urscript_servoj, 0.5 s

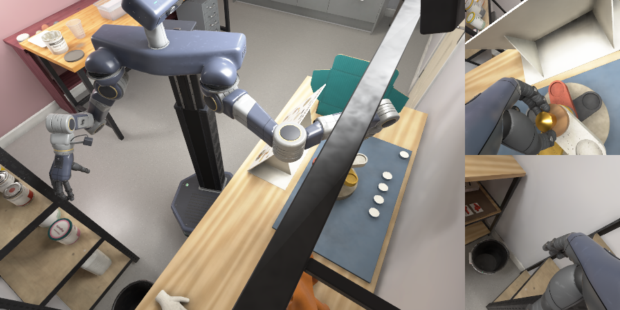R joints 78 43 -67 128 41 -97 20, 405 -281 201, 0 0 -100, 100 0 0, 96, tips 15 -12 123, 21 106 124, 4 106 125, -13 107 122, -28 104 102. L joints 59 91 88 57 -100 -109 148, 87 673 211, 2 29 -96, 7 95 29, 28, tips 16 -25 124, 24 -69 125, 7 -68 126, -10 -40 66, -21 -39 59. Torso joints 656. Base. Camera 745 439 1021, -57 -18 -80, -22 97 -6
servoj([1.3661, 0.7519, -1.1622, 2.2282, 0.7196, -1.6941, 0.3414]) # right
rq_move(0) # right
set_thumb([0.015, -0.012, 0.123]) # right
set_index([0.021, 0.106, 0.124]) # right
set_middle([0.004, 0.106, 0.125]) # right
set_ring([-0.013, 0.107, 0.122]) # right
set_little([-0.028, 0.104, 0.102]) # right
servoj([1.0272, 1.5835, 1.5279, 0.9907, -1.7423, -1.9100, 2.5854]) # left
rq_move(179) # left
set_thumb([0.016, -0.025, 0.124]) # left
set_index([0.024, -0.069, 0.125]) # left
set_middle([0.007, -0.068, 0.126]) # left
set_ring([-0.010, -0.040, 0.066]) # left
set_little([-0.021, -0.039, 0.059]) # left
set_torso([0.656])
set_base([0.000, 0.000, 0.0000])

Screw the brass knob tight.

servoj([1.3677, 0.7483, -1.1650, 2.2274, 0.7162, -1.6926, 0.3394]) # right
servoj([1.0393, 1.6075, 1.5753, 0.9877, -1.7478, -1.9002, 2.6928]) # left
rq_move(229) # left
set_thumb([0.016, -0.036, 0.122]) # left
set_index([0.023, -0.062, 0.124]) # left
set_middle([0.006, -0.062, 0.123]) # left
set_ring([-0.010, -0.040, 0.063]) # left
set_little([-0.020, -0.040, 0.057]) # left
